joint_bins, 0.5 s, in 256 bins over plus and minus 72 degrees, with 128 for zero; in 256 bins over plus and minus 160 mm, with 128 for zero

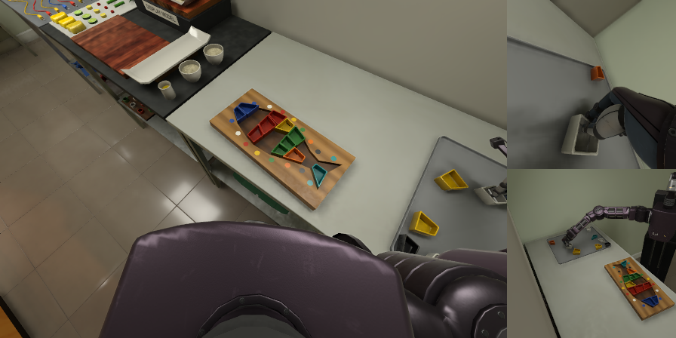R joints 96 78 -130 57 64 -67 82, 319 -693 26, -27 -3 -96, -4 -100 5, 0, tips 12 31 105, 19 42 105, 5 45 105, -8 34 55, -18 33 50. Torso joints 666. Base. Camera 110 2 504, 41 5 -91, 11 -99 0

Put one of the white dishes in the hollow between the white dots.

140 134 134 134 120 115 121 0 129 135 125 127 124 127 128 124 126 128 127 126 128 128 125 128 128 128 128
